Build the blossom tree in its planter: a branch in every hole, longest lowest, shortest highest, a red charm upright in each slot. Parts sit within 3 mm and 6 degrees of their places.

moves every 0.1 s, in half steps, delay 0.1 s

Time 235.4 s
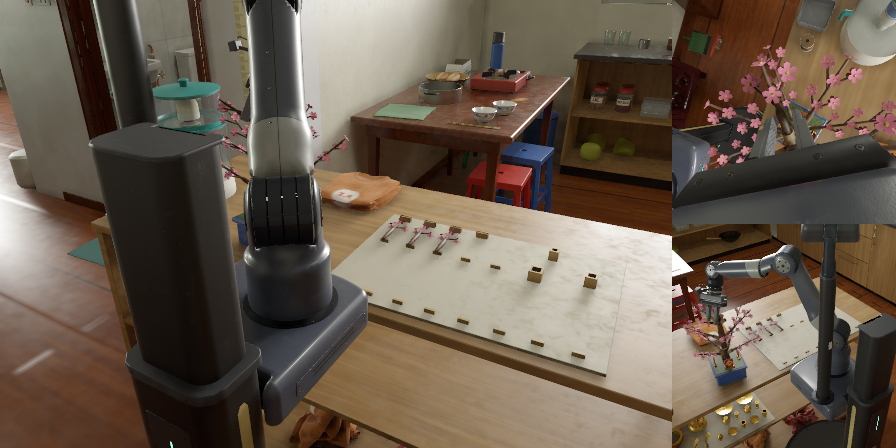C526 R444585569457590497495501600025e476510489

R509480497
R518462498
R528450498
R536448498500502500500
R556444490499510497500
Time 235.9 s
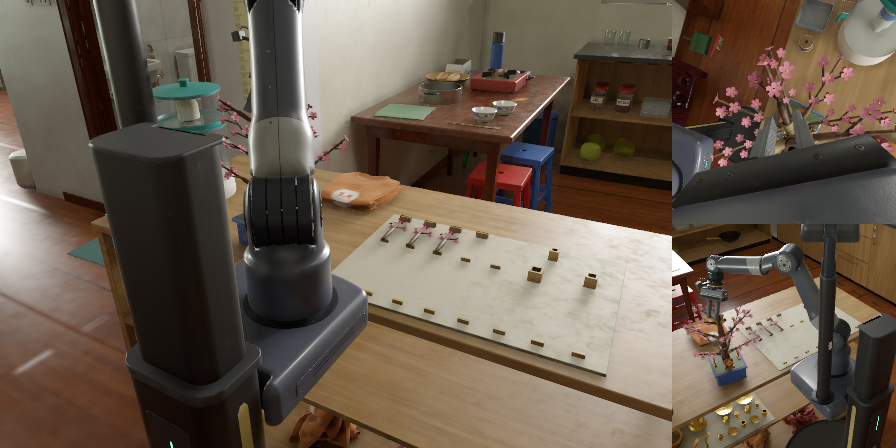C526 R447579569457590497495501600025e477509487

R579444481501516496500
R600444475500522493500
R610456474500528490500
R619484475499536487500
R623512473496546485500
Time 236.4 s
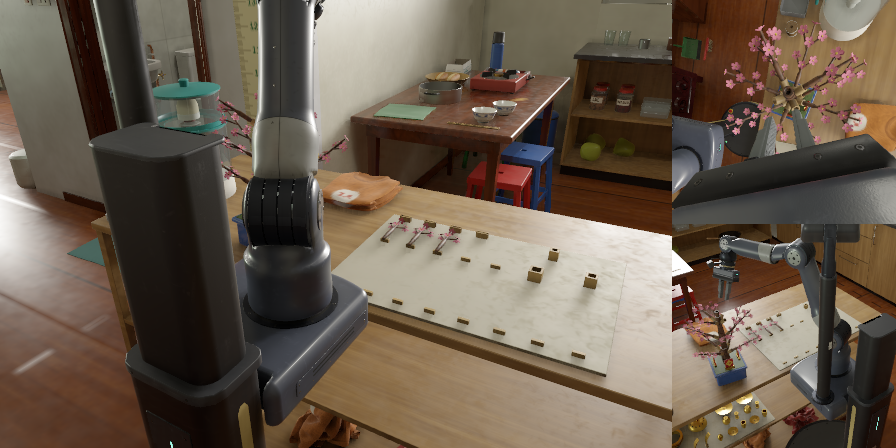C526 R470564565462593504513501599025e483504478

R624534472494552484500
R620548474493552483500
R619556473490554483500
R613560474489554485500
R613566474489556485500
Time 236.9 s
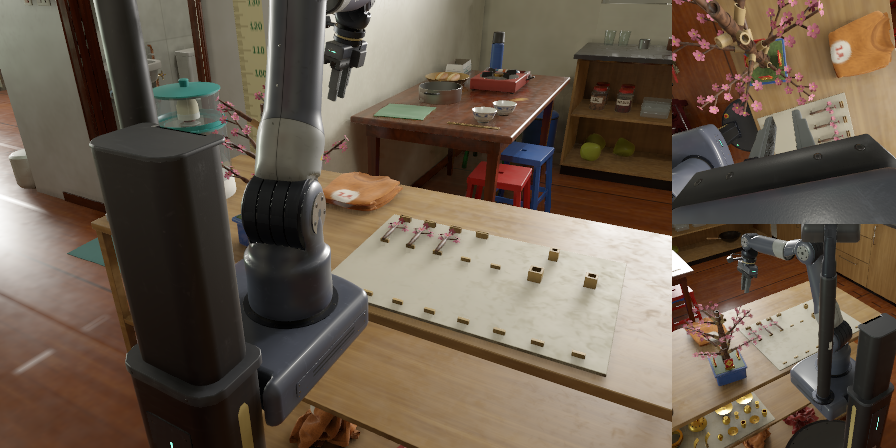C526 R504573557480597512557502582025e490501471

R611572472487556486500
R607572472486554488500
R607574472484554489500
R603574471482552490500
R601574473483552493500
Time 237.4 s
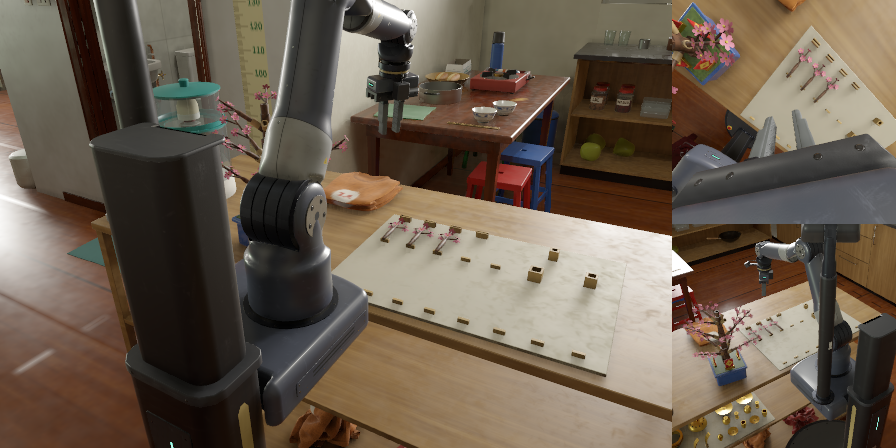C526 R534592550496600505591501542025e499505476

R603576471485550494500
R600574472485546497500
R598574471485544497500
R597576472487544498500
R597578472487542501500
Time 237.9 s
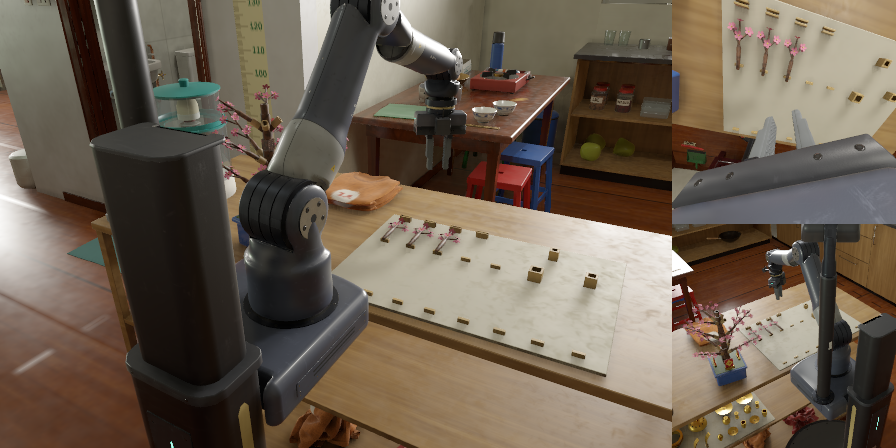C526 R562613542499599490600501497025e516518487

R594578473487538501500
R593578474489534502500
R591578473491532503500
R586574474492528502500
R575566479494522501500
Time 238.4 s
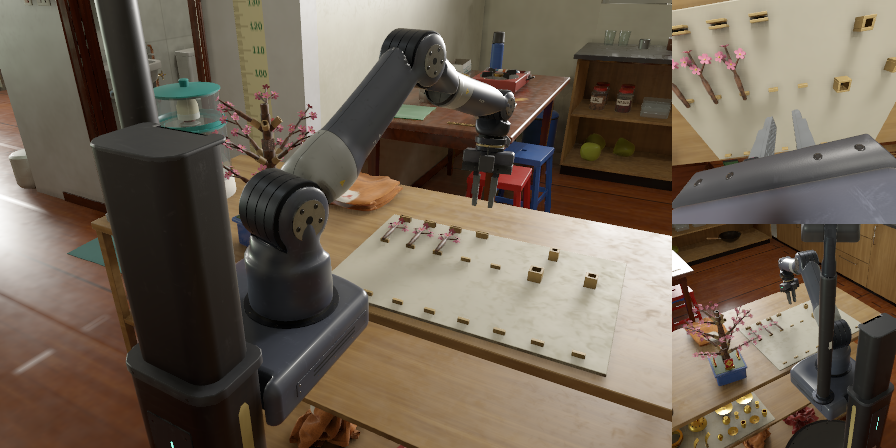C526 R588635535491597480592501461025e537542494

R556550485497514501500
R534532489497508501500
R516514494
hold
R500498500
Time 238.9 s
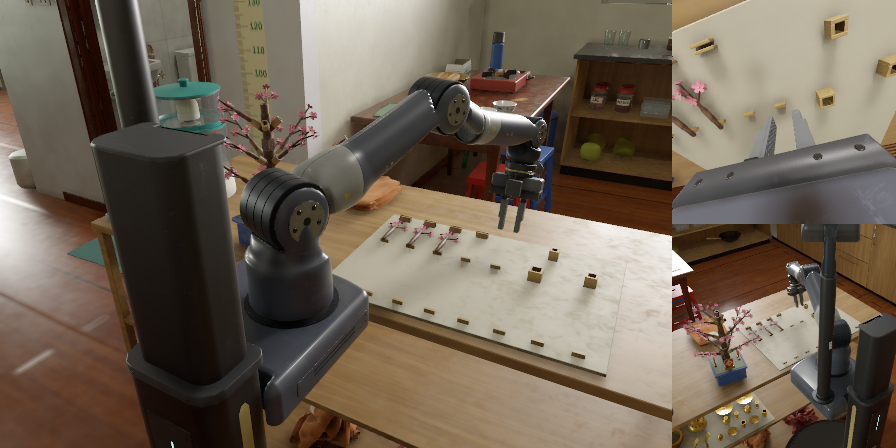C526 R602647531486596477586500450025e547561495

hold
hold
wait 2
R496498499
hold
hold
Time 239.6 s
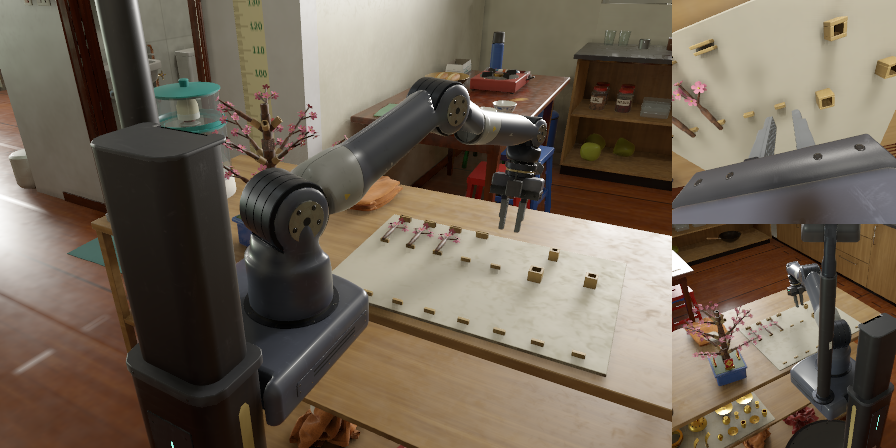C526 R602647531487597477587500450025e547560495

R498498499
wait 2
B500504500
B500515500
B500530500
B500542500
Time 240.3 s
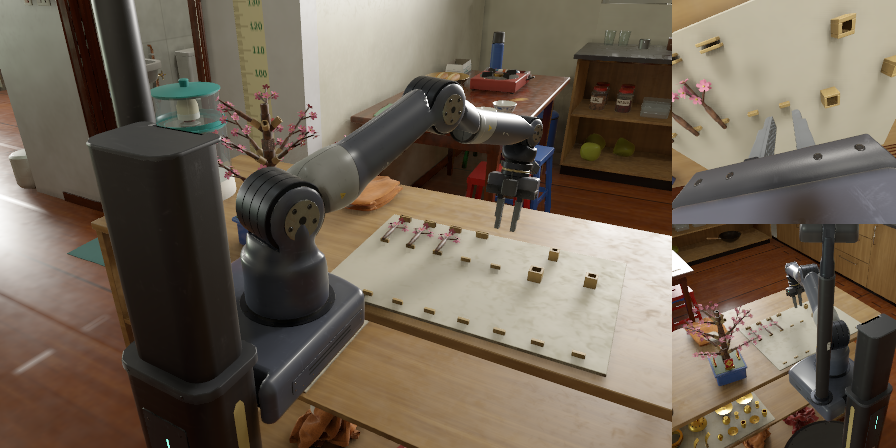C526 R598647533487597478587500450025e545560496

B500550501
B500554501
B500553500
B499545500
B499534501
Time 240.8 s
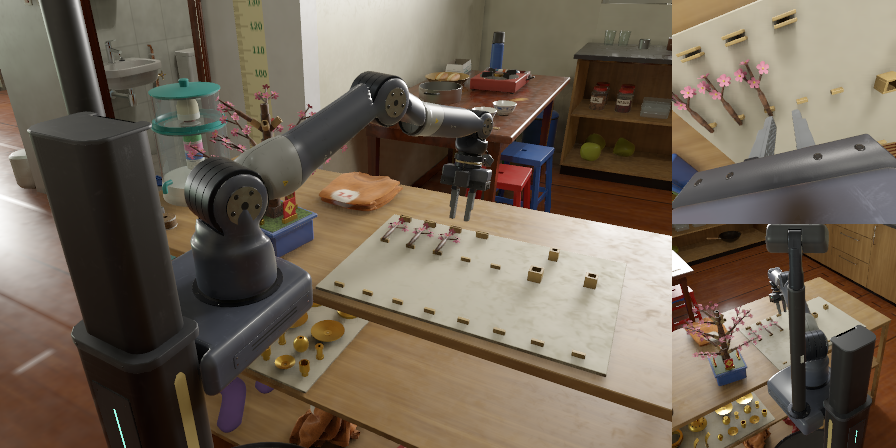C526 R573647549487597477587500450025e522560510

B500520501
hold
hold
hold
hold
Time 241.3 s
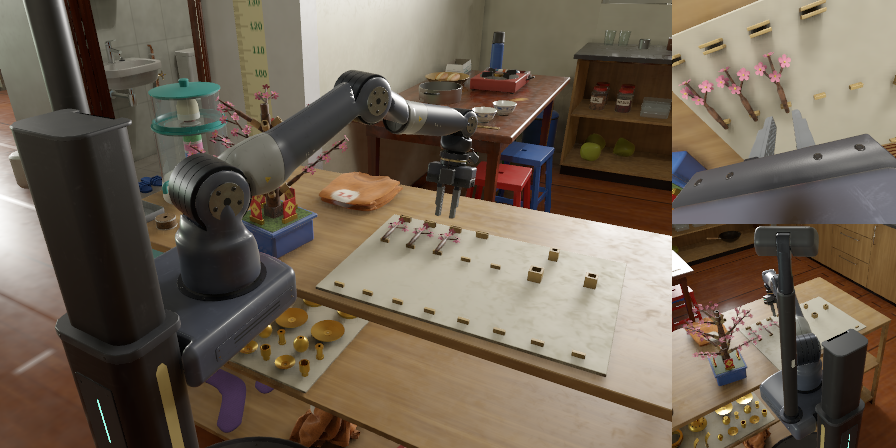C526 R567647552487597477587500450025e513560515

hold
hold
hold
R498514496
R496532495
R496546492
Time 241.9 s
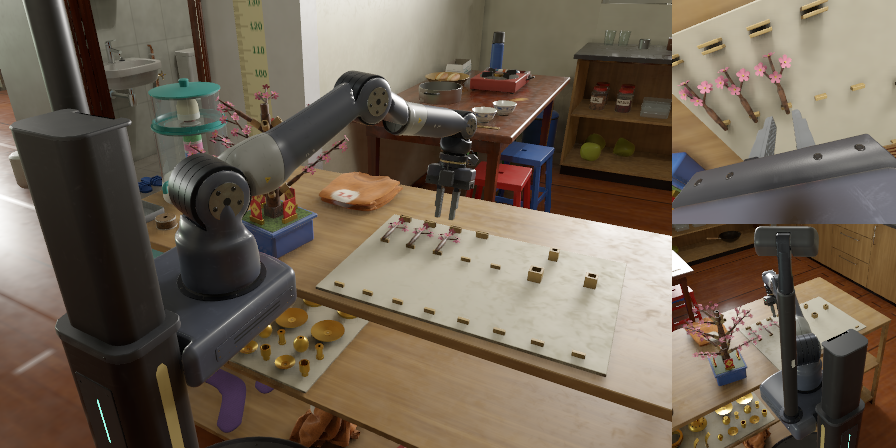C526 R567649552487597477587500450025e513561515

R497548493500502500500
R497546493
R497544493500500500500
R496538495
R499530497
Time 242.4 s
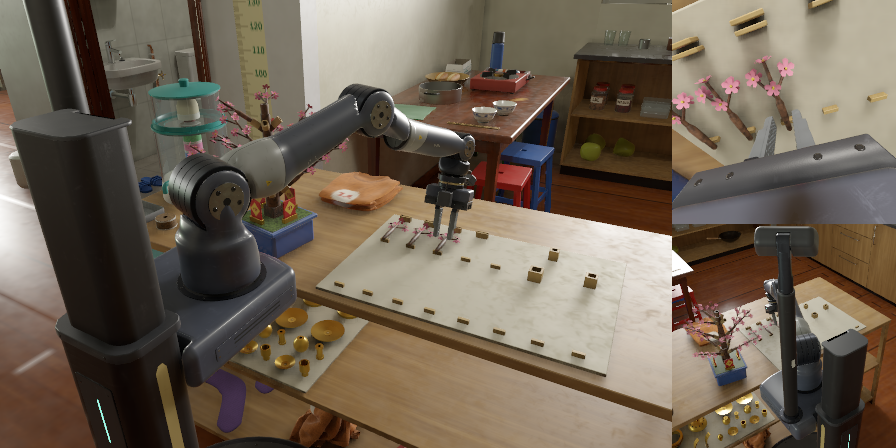C526 R566662550486596477586500450025e515567516

R500524500500500500500
R498522499
R498512499
hold
hold
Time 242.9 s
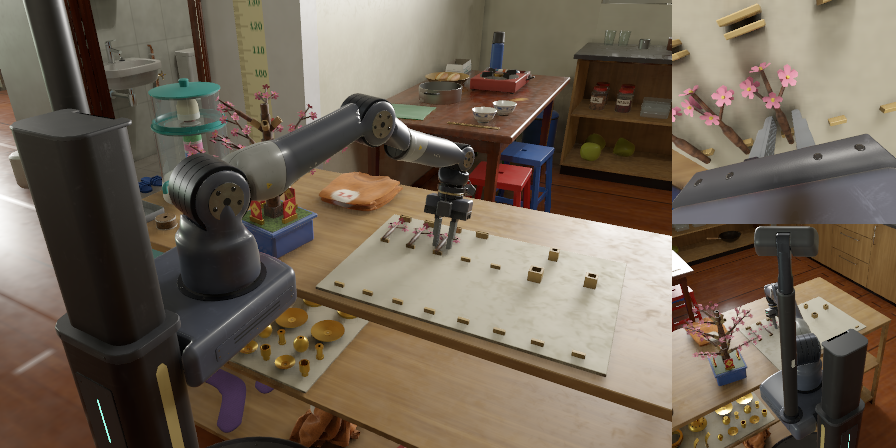C526 R566668550486596477586500450025e515572517

R498498499500500500475
hold
hold
hold
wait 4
R498478499
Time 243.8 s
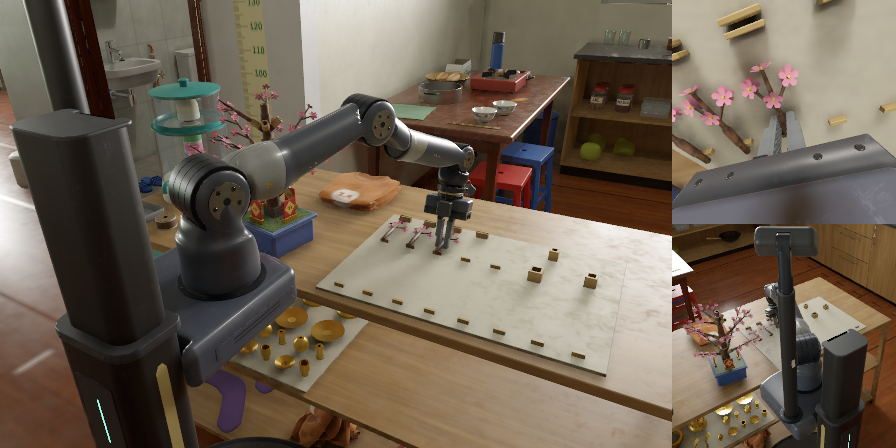C526 R566668550486596477586500450010e515572517

R498458499500498500500
R493442500501490498500
R483428503503478499500
R473408508504460498500
R463390511507444497500
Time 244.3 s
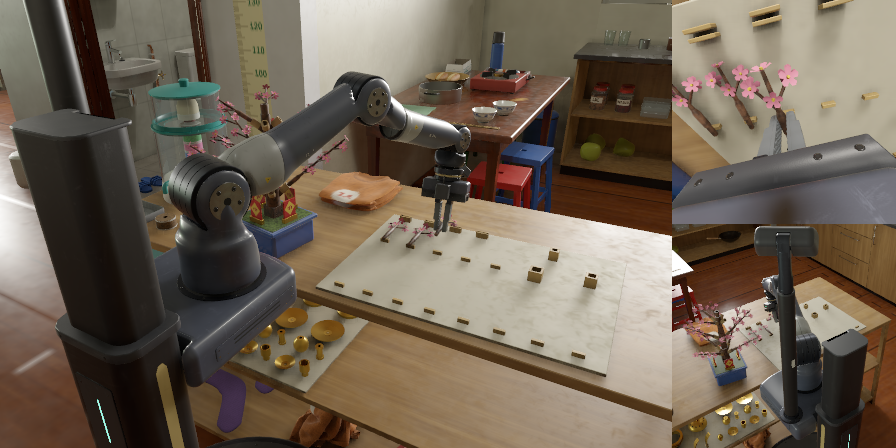C526 R564654551490597477592501461010e513561516

R458384512508438498500
R456384514508436498500
R454390517509428501500
R454404514509424504500
R454418514509422504500
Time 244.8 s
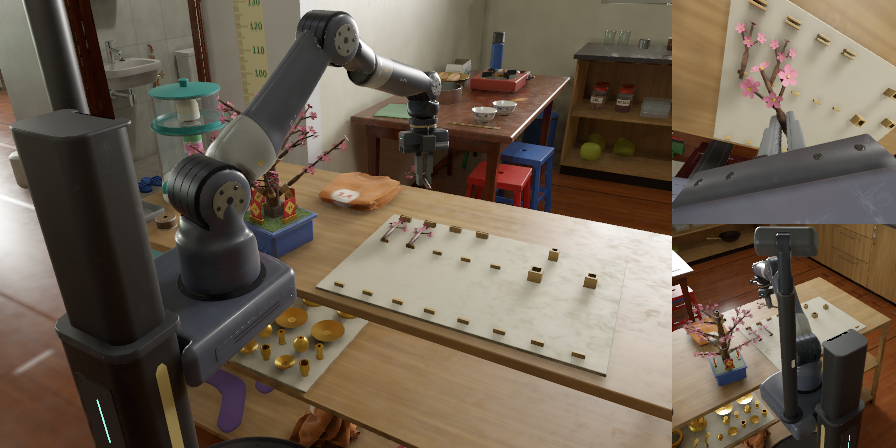C526 R552623555504599484597500524010e497531511

R454428514509420504500
R453436516508418506500
R454442514507418507500
R454446514506420509500
R455450513505420511500
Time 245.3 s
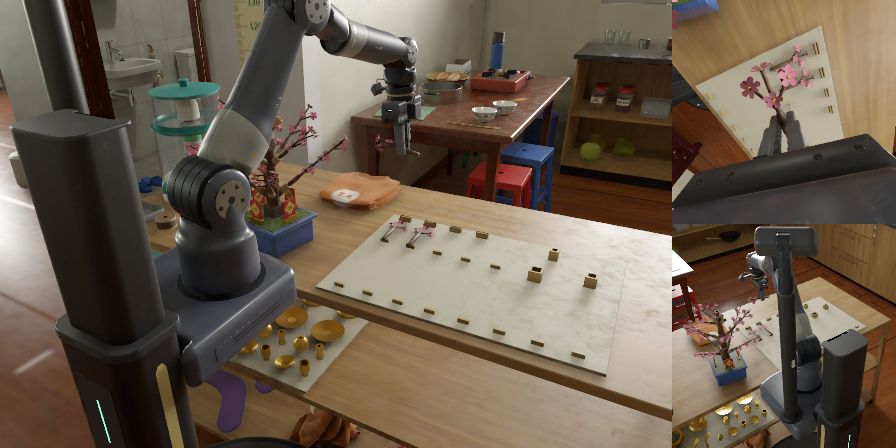C526 R540605560506600496552500585010e484516503

R453454511502420511500
R453456511501420513500
R456458511499420512500
R454460510498418510500
R455462508496420509500
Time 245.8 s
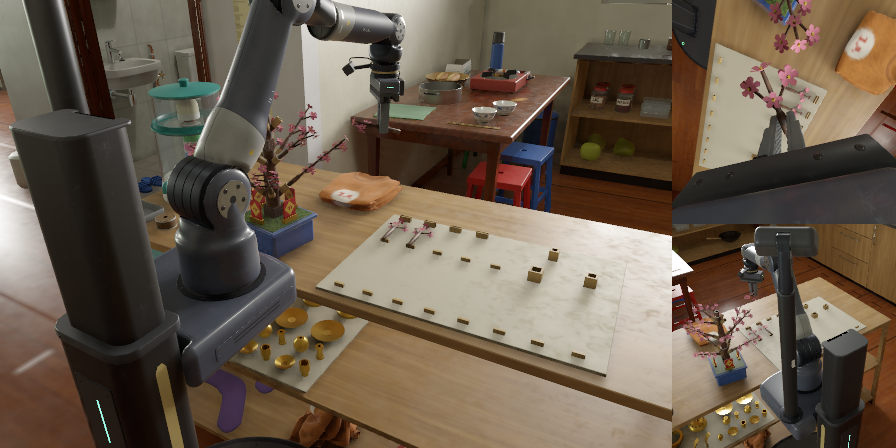C526 R527593564497600498478501598010e478512501

R455462508496420509500
R457464506493420510500
R457466506492418509500
R457468506491418506500
R458466508491418503500
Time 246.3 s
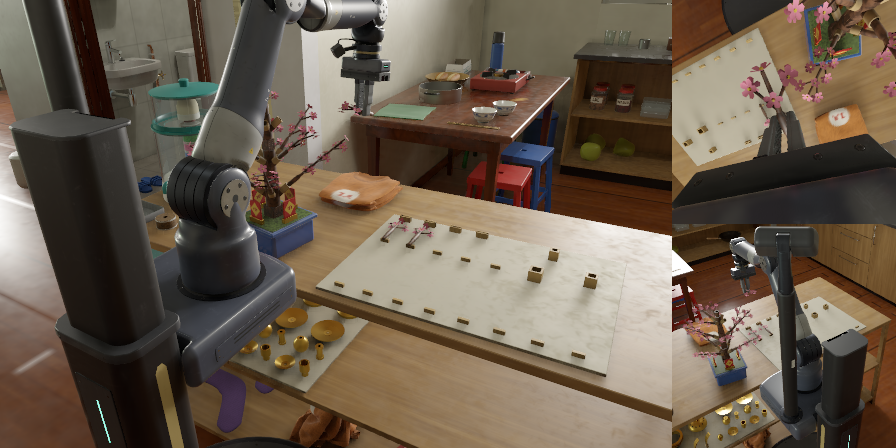C526 R515583566493599488416501554010e474511503

R458466508489420502500
R458468508489420502500
R457470506490420500500
R457470509490420498500
R456472511489420495500
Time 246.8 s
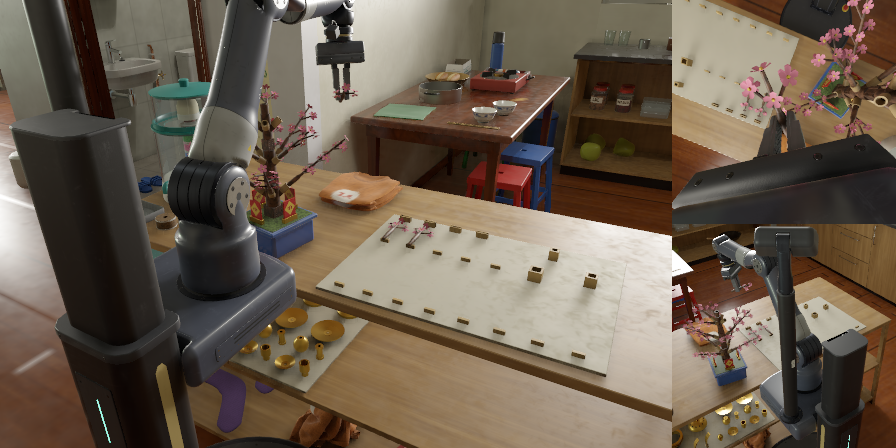C526 R505575569504597477401501487010e467510506

R455474513491420496500
R451474515492420494500
R450476516493420493500
R445478520494418491500
R441484522495420489500
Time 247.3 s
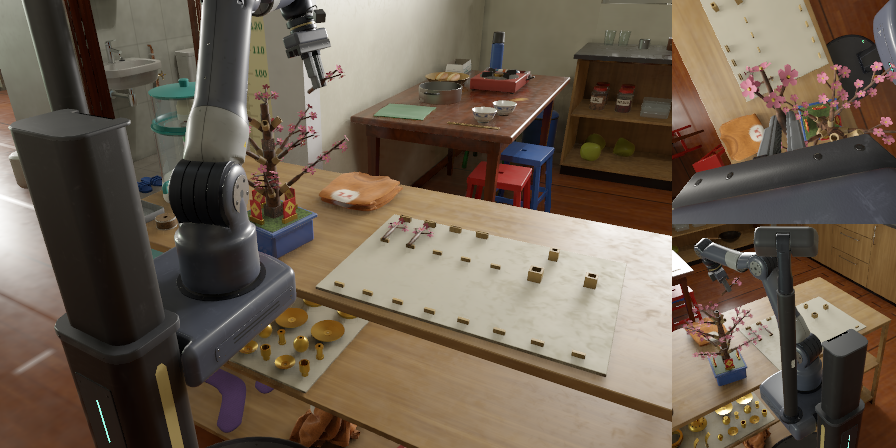C526 R491568574527594480438501421010e456507503

R435490523498426489500
R434496522498434492500
R443502519499450494500
R459506513501468496500
R478504507501484498500
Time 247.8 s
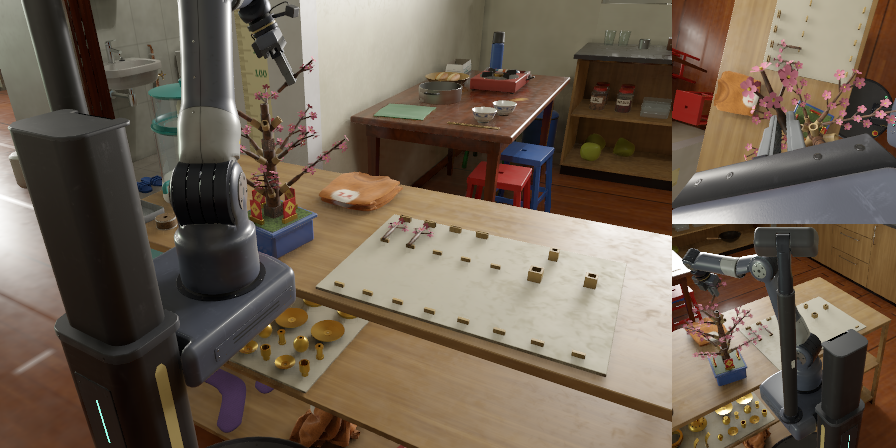C526 R473566581542591501502500400010e447503496

hold
hold
hold
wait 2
R505498496
hold
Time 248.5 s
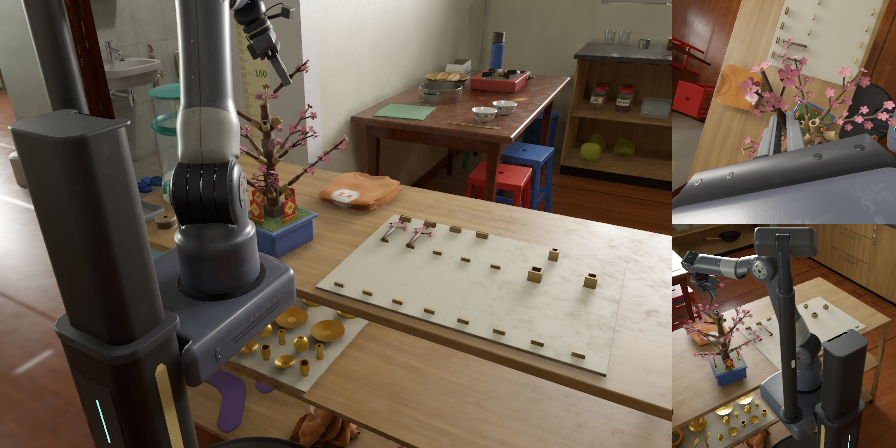C526 R472567581542590503506501400010e446502495

hold
R499500497
hold
R502500497
R507510486
R513524475
R518534464499498497500
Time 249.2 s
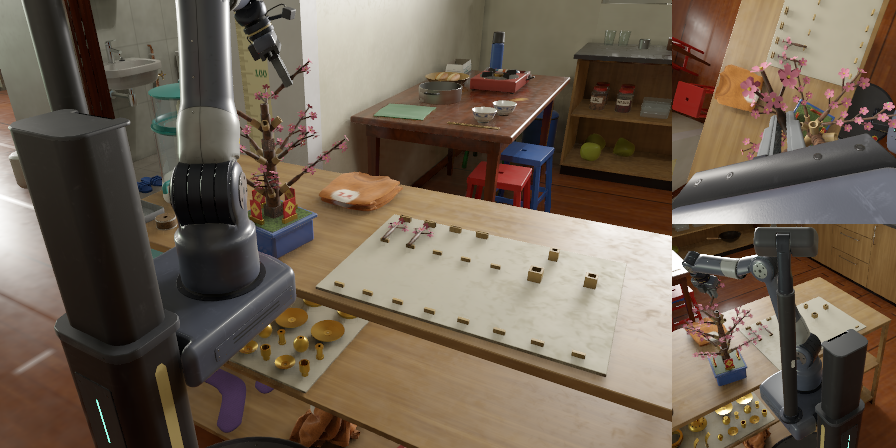C526 R472568580542590503506500400010e446502494

R521538459
R519534462498500499500
R514528469
R503520482498500499500
R493512493
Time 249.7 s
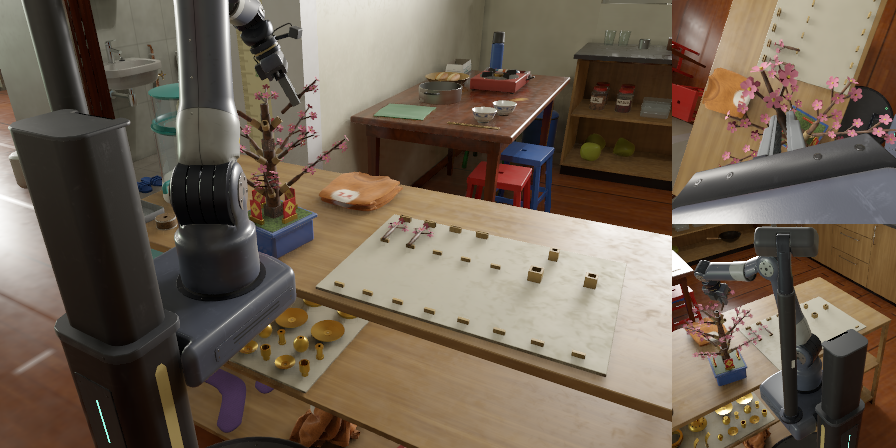C526 R477578571544590502507499400010e447500489

R488510496
R485510497
R485512497
R487512498
R488512496
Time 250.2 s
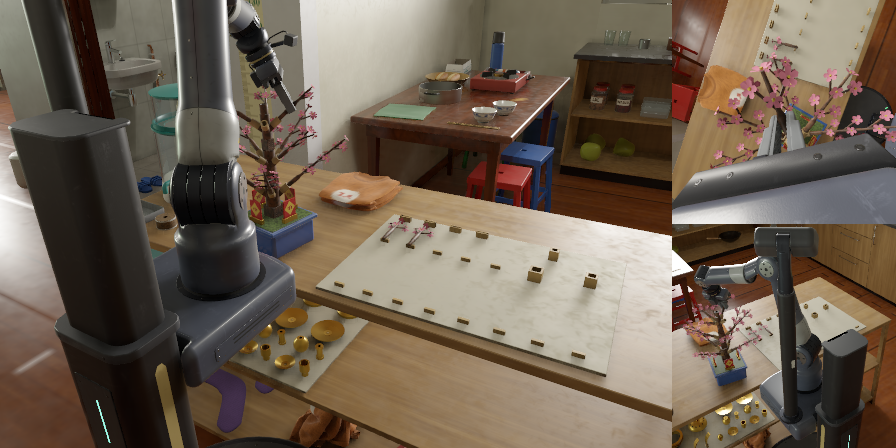C526 R474581570544590502507499400010e446500489

R490512498
R492510497
R494506498
R497502498
hold
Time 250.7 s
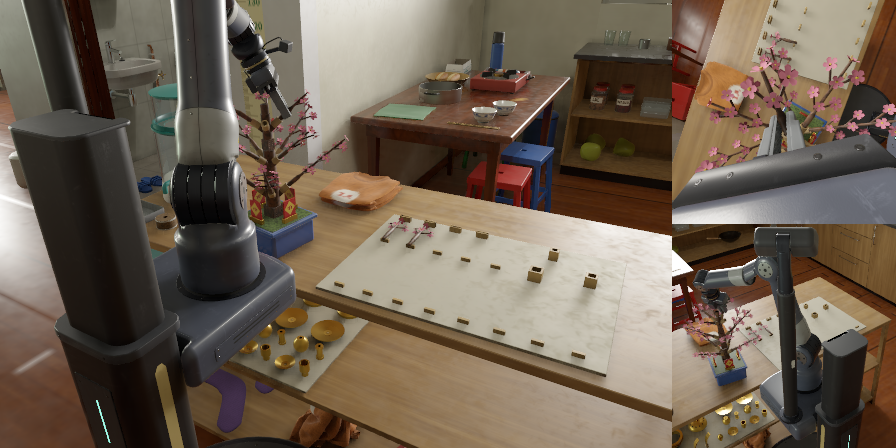C526 R471584570544590502507499400010e445500490

hold
R501500498500500500515
hold
hold
hold
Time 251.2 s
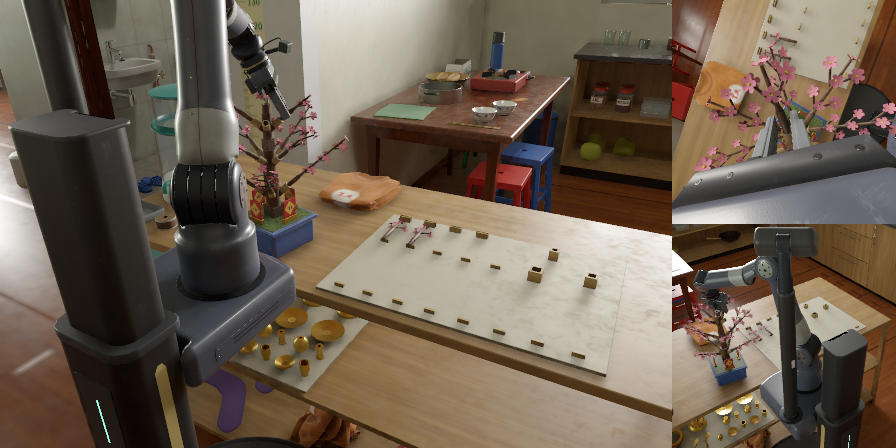C526 R471584570544590502507499400025e445500490

hold
hold
R492480497
R482460497
R481448499500504500500
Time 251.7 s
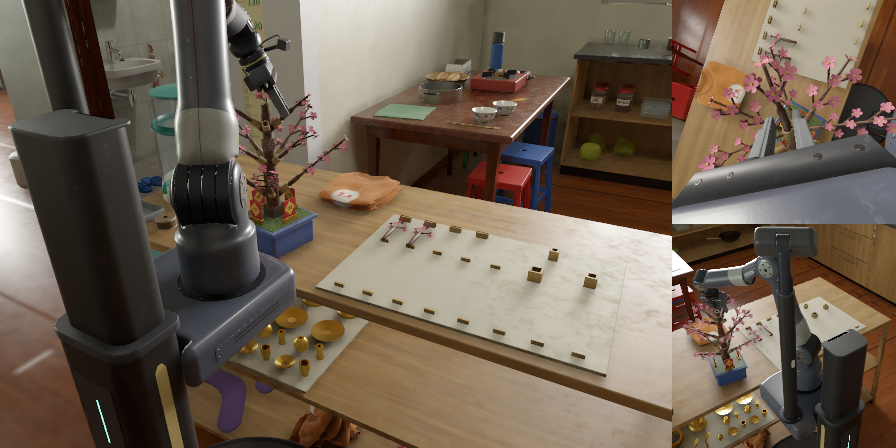C526 R469582570544590502507499400025e445500489

R491444503502510501500
R518434520502528504500
R545430533502546508500
R555444533502564511500
R556462524506576512500
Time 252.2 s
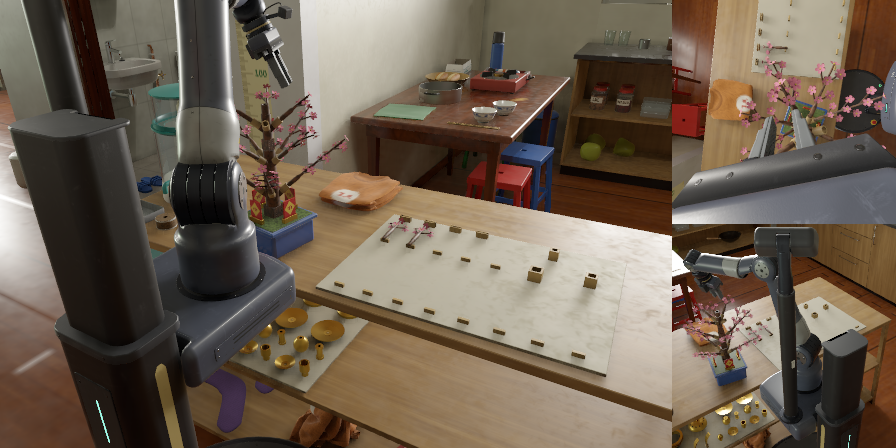C526 R473565575540592492480500402025e446501493

R549484517508580510500
R545500509509582508500
R540512506512582508500
R538514505513582506500
R535516505512580504500
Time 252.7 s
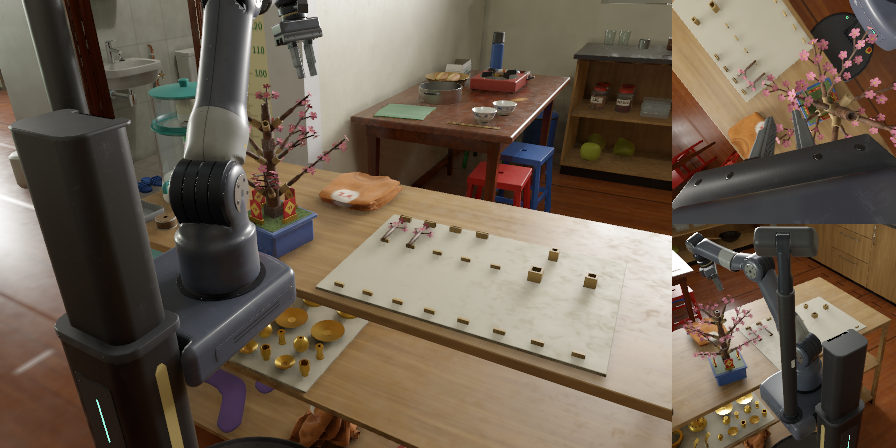C526 R485563579518596478417503444025e455510509

R534520504513582502500
R534522504513580499500
R535522502514580497500
R535524502513580495500
R535524502512582494500
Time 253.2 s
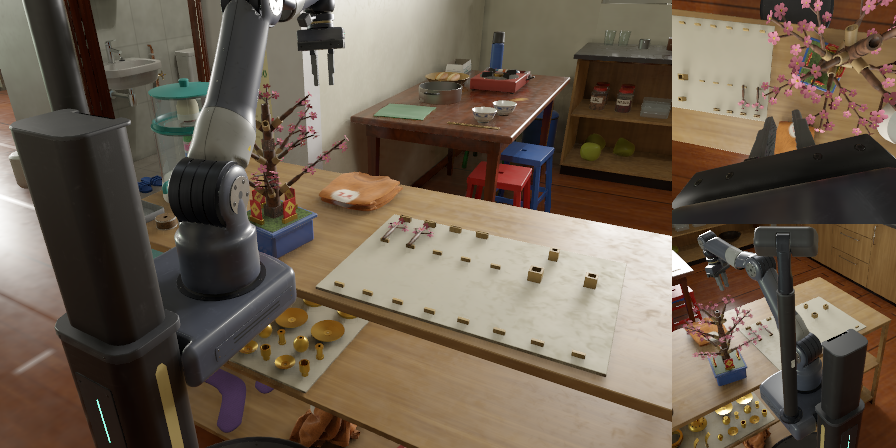C526 R494569581504598481401506511025e463513512

R535526502510580492500
R535528502510580490500
R536530501508580488500
R537532499506582487500
R538536497504582488500
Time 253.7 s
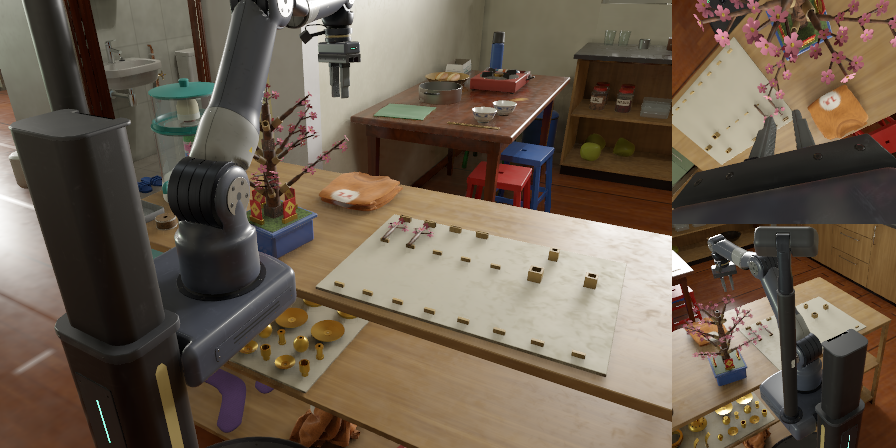C526 R504578582502599490444510582025e468514511

R538538495502582487500
R536544493500582486500
R536546493499580487500
R537552492496580488500
R537556489494580488500
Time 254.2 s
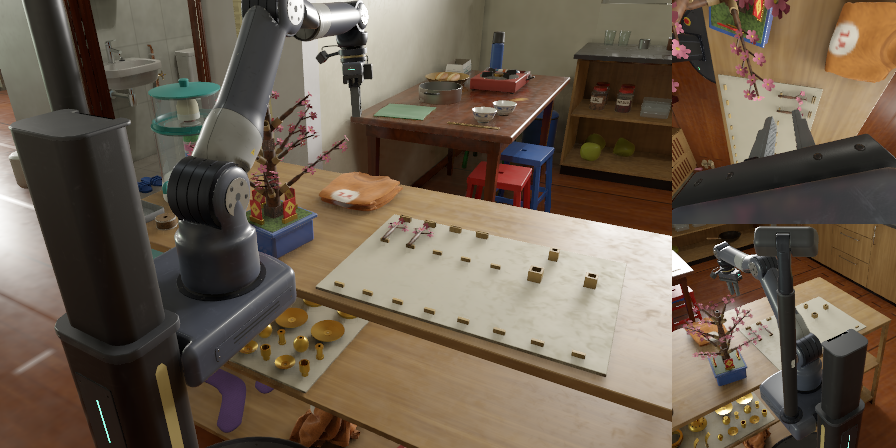C526 R515590581506599486519512597025e473518514

R535562488492582490500
R535566485491582492500
R535572485490580493500
R533578484489580495500
R534588482486582495500
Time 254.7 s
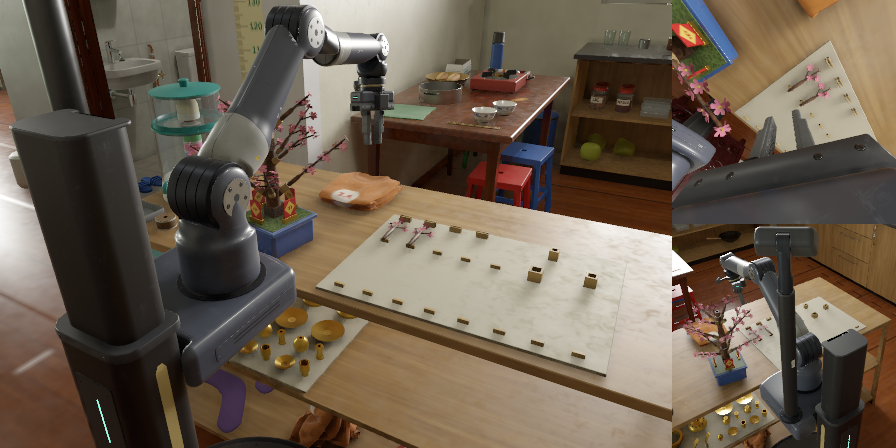C526 R524609578499597475582515555025e481529521

R532592481487580498500
R531602480487580501500
R531608480487580501500
R530606482489572502500
R524598483492564504500
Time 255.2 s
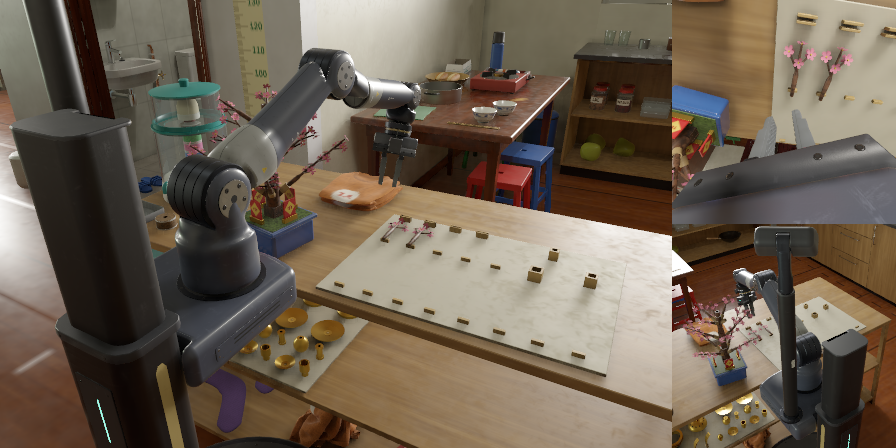C526 R533637573478593471596517480025e496551527

R516574487495546504500
R511548491496528502500
R505522496500514500500
R502506497
R499498497500500500500
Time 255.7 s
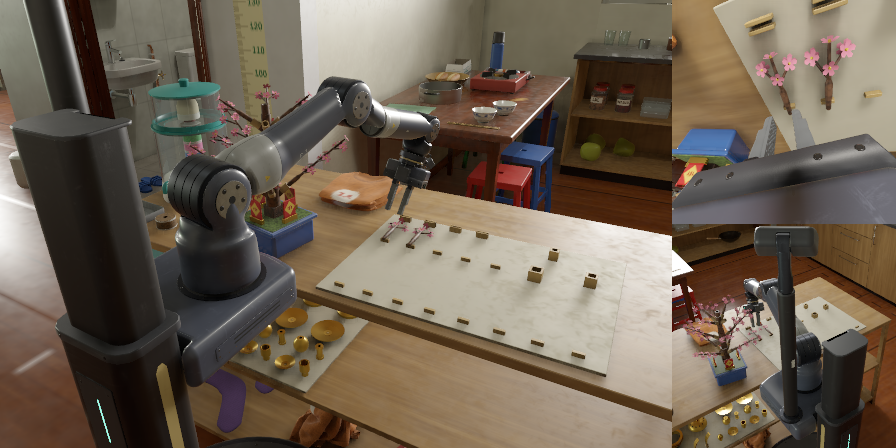C526 R537652571467591476585518450025e504565526

hold
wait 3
R498498499
R497498501
hold
hold
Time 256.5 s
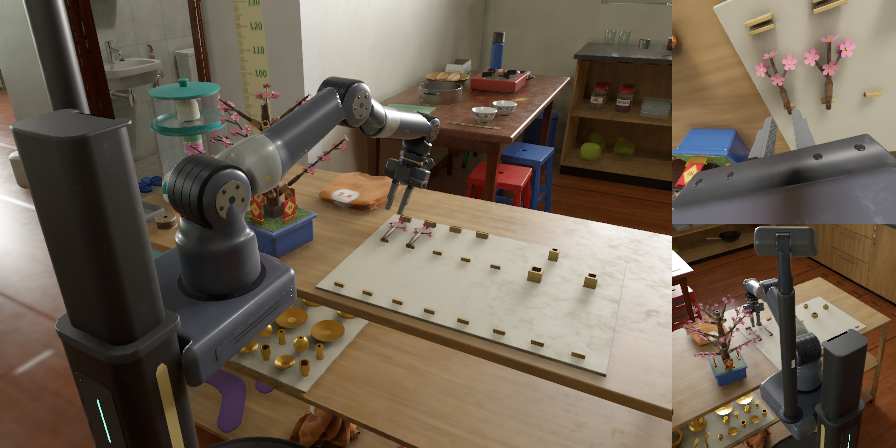C526 R537652571467591476585518450025e504565526

hold
R495516494
R491532492
R490540490
R491542492
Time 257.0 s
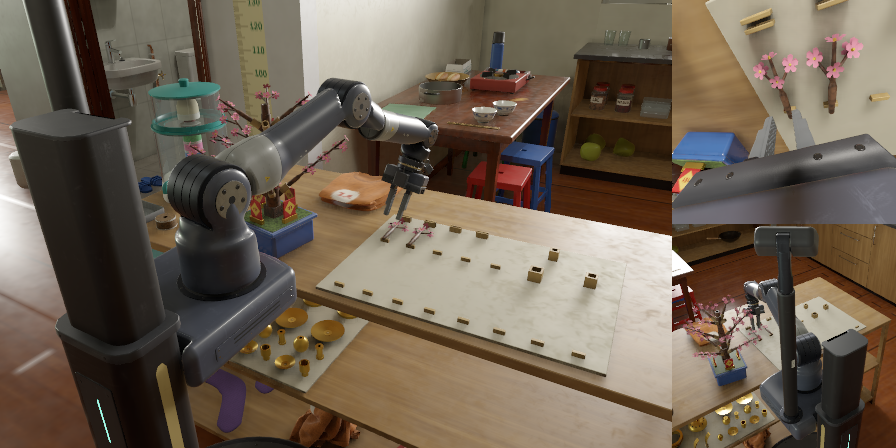C526 R535656570467591476585518450025e504566527

R495538494
R495532497500500500500
R497526498
R500522500
R501512498
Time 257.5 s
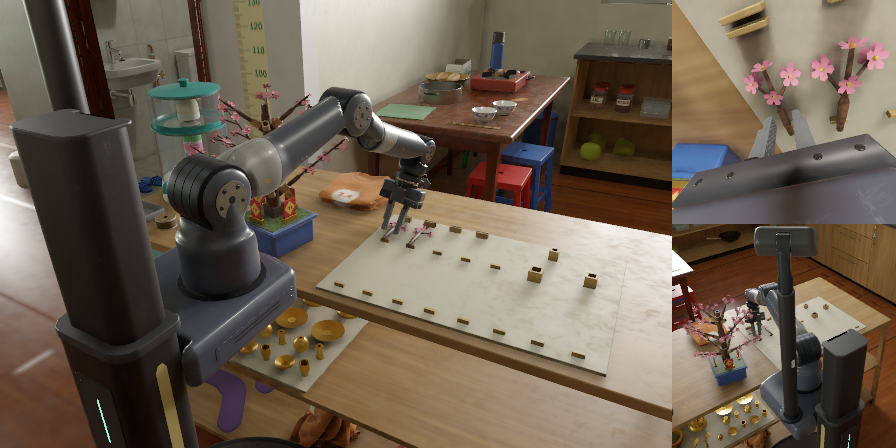C526 R534666569467591475585518450025e504571528

hold
hold
R498498499500500500475
hold
hold
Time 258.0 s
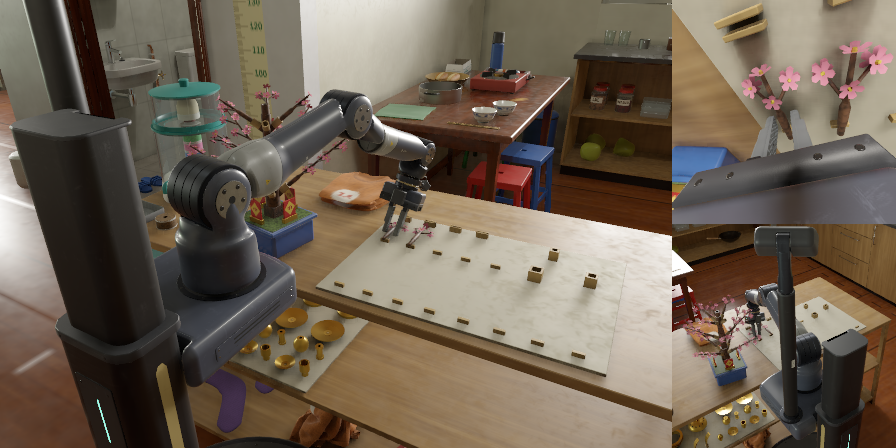C526 R534667569467591475585518450017e505572528

hold
hold
hold
R499478497
R499456497500498500500
R497438498501492498500
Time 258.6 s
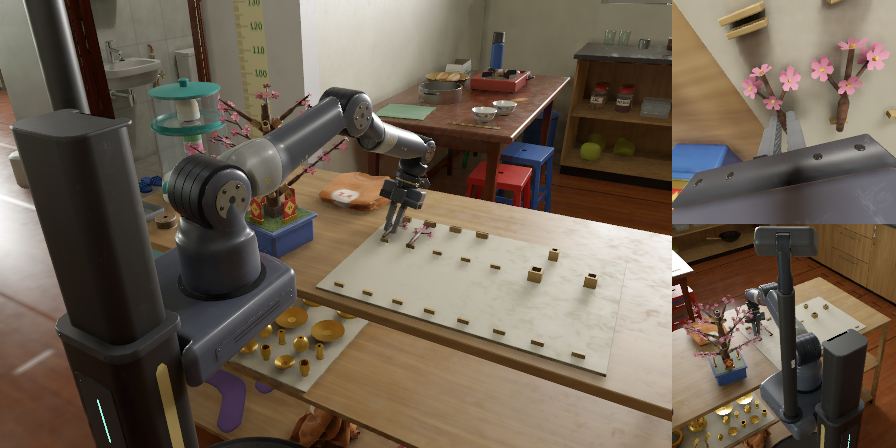C526 R534664569467591475585518450011e505571528

R492426497503484499500
R488404496506474499500
R485388494506464499500
R483376493507460500500
R484374491507460500500
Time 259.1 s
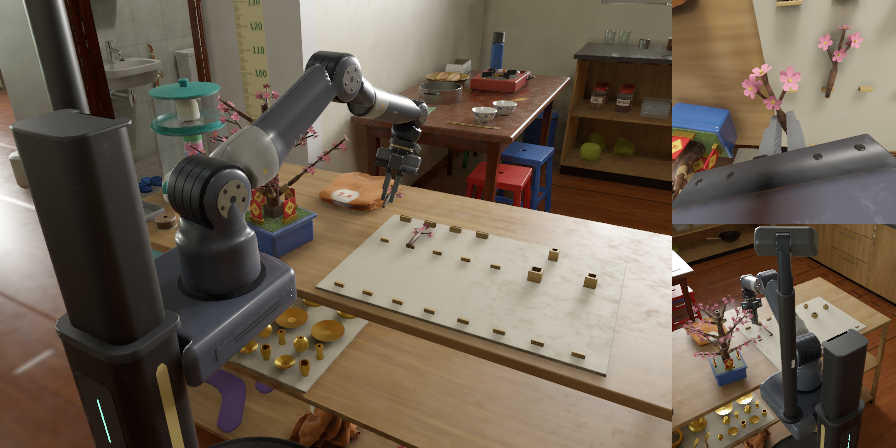C526 R531639568474593472594518473011e499552525

R483374493507460500500
R482376495506458502500
R480376494508456503500
R480376494508452503500
R474376492509446504500
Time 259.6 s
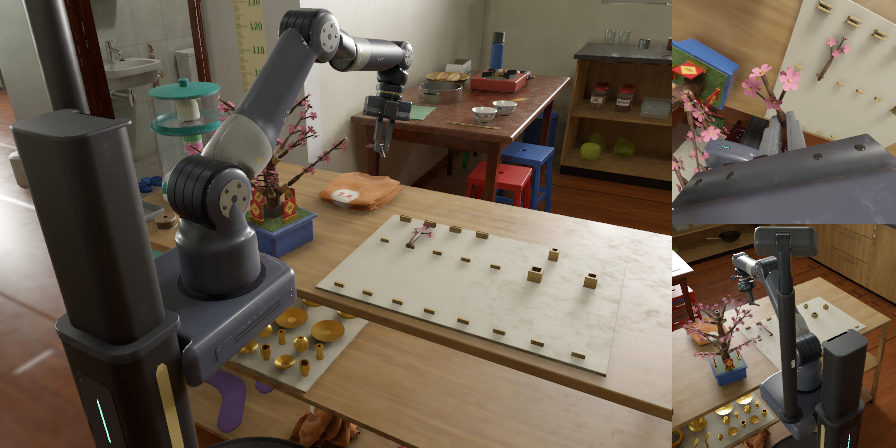C526 R527605567484595471597520514011e488531518

R470378491510438507500
R465386491509430508500
R461396490509424511500
R456410489508422513500
R456426489505422513500
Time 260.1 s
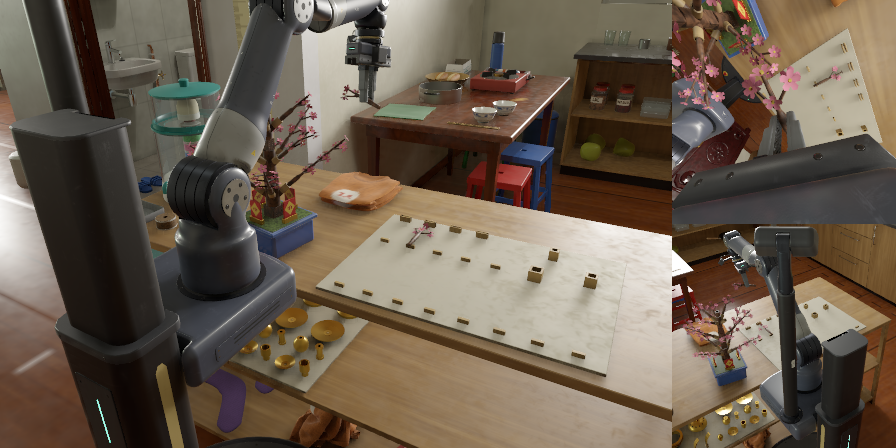C526 R518574565495596474567523571011e477517509

R455440488504420515500
R455450488501420516500
R455460488500422514500
R453468487497422515500
R453476487494420515500
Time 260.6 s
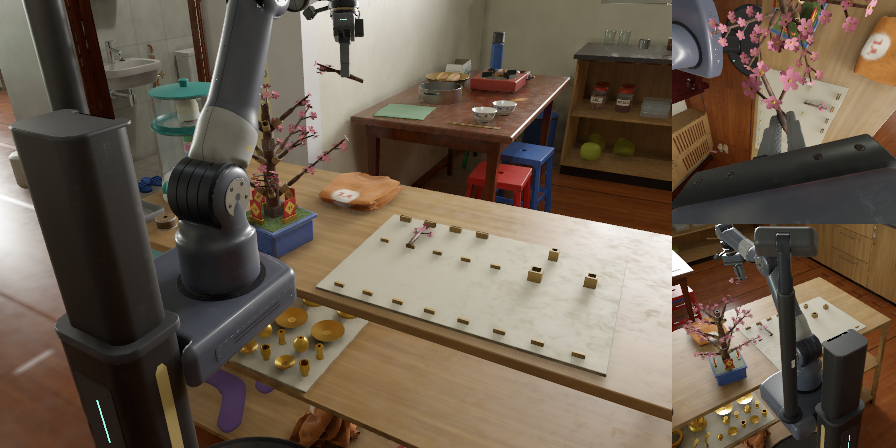C526 R505559563501597474496526597011e468509503

R453480487493420514500
R451484486491420513500
R450486485490422510500
R449492486487422508500
R447498485485422507500
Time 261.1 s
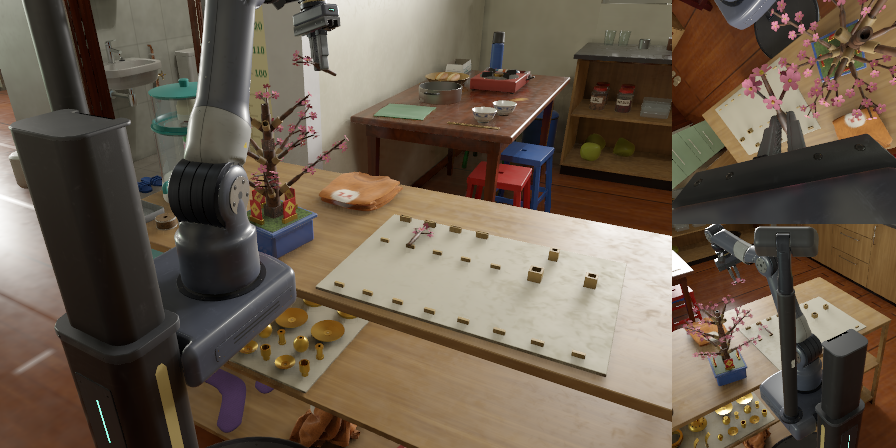C526 R491555560511595470428528564011e459504498

R444504486487422505500
R440512485486422503500
R435526484487428501500
R434536486487436501500
R449534489490456500500
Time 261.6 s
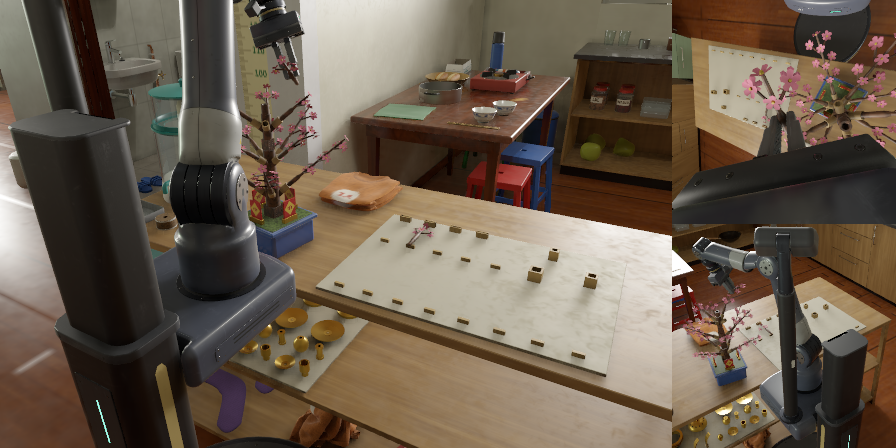C526 R475559556530591472405530496011e449500490

R467528492496474499500
R485516494
hold
hold
hold
hold
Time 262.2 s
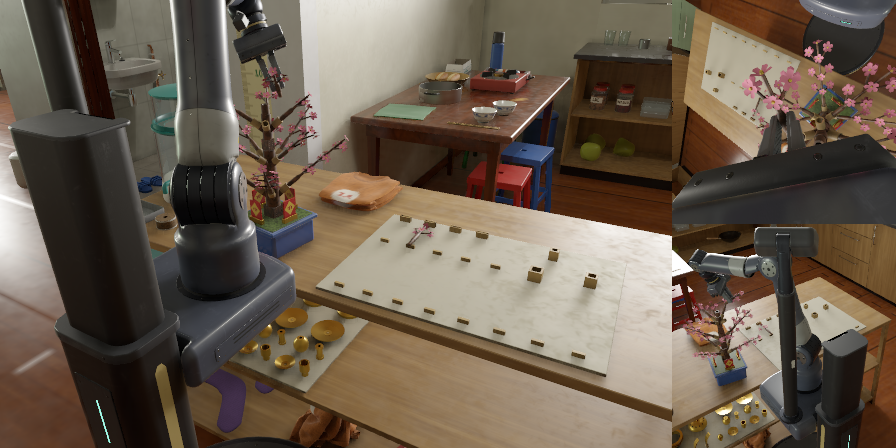C526 R468564555535590474407530478011e446499486

hold
R503500499
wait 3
R491514492499500504500
R481530485498502510500
R472540478497504515500
